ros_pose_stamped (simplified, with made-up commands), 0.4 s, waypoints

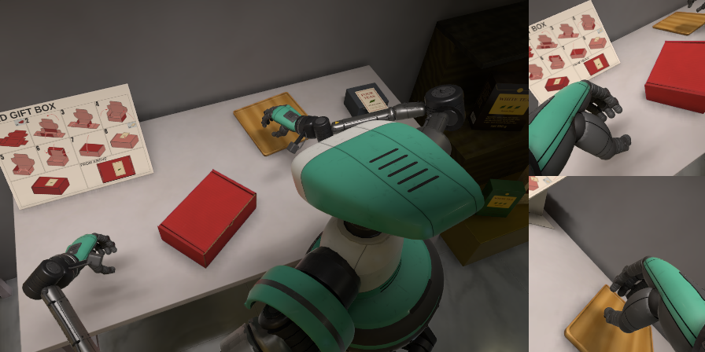R 525 -343 126, 51 -6 -86, 86 -4 51, 26, tips 15 26 124, 21 67 125, 4 68 125, -13 68 122, -27 70 109. L 524 296 178, -18 -33 -93, -76 65 -8, 36, tips 15 -21 124, 21 -72 125, 4 -73 125, -12 -73 122, -28 -75 109. Base. Camera -86 480 1174, 38 -49 -78, -78 -62 1
right_pose: {position: {x: 0.5246, y: -0.3427, z: 0.1264}, orientation: {x: 0.701, y: 0.662, z: 0.170, w: 0.201}}
right_gripper: {position: 0.0258}
right_thumb: {thumb_x: 0.0150, thumb_y: 0.0264, thumb_z: 0.1242}
right_index: {index_x: 0.0212, index_y: 0.0668, index_z: 0.1251}
right_middle: {middle_x: 0.0043, middle_y: 0.0675, middle_z: 0.1255}
right_ring: {ring_x: -0.0127, ring_y: 0.0681, ring_z: 0.1219}
right_little: {little_x: -0.0271, little_y: 0.0703, little_z: 0.1091}
left_pose: {position: {x: 0.5242, y: 0.2959, z: 0.1780}, orientation: {x: 0.402, y: -0.895, z: 0.116, w: 0.155}}
left_gripper: {position: 0.0360}
left_thumb: {thumb_x: 0.0149, thumb_y: -0.0213, thumb_z: 0.1242}
left_index: {index_x: 0.0207, index_y: -0.0721, index_z: 0.1250}
left_middle: {middle_x: 0.0038, middle_y: -0.0726, middle_z: 0.1254}
left_ring: {ring_x: -0.0123, ring_y: -0.0733, ring_z: 0.1220}
left_little: {little_x: -0.0276, little_y: -0.0753, little_z: 0.1090}
base: {forward: 0.0000, left: 0.0000, turn_left: 0.000}

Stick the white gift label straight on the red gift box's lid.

right_pose: {position: {x: 0.5648, y: -0.4662, z: 0.1200}, orientation: {x: 0.731, y: 0.602, z: 0.201, w: 0.250}}
right_thumb: {thumb_x: 0.0148, thumb_y: 0.0265, thumb_z: 0.1243}
right_index: {index_x: 0.0212, index_y: 0.0662, index_z: 0.1251}
right_middle: {middle_x: 0.0043, middle_y: 0.0668, middle_z: 0.1248}
right_ring: {ring_x: -0.0127, ring_y: 0.0689, ring_z: 0.1219}
right_little: {little_x: -0.0271, little_y: 0.0702, little_z: 0.1091}
left_pose: {position: {x: 0.5099, y: 0.3299, z: 0.1662}, orientation: {x: 0.348, y: -0.937, z: -0.002, w: 0.002}}
left_gripper: {position: 0.0364}
left_thumb: {thumb_x: 0.0150, thumb_y: -0.0210, thumb_z: 0.1242}
left_index: {index_x: 0.0207, index_y: -0.0714, index_z: 0.1250}
left_middle: {middle_x: 0.0038, middle_y: -0.0722, middle_z: 0.1259}
left_ring: {ring_x: -0.0123, ring_y: -0.0732, ring_z: 0.1220}
left_little: {little_x: -0.0276, little_y: -0.0752, little_z: 0.1090}
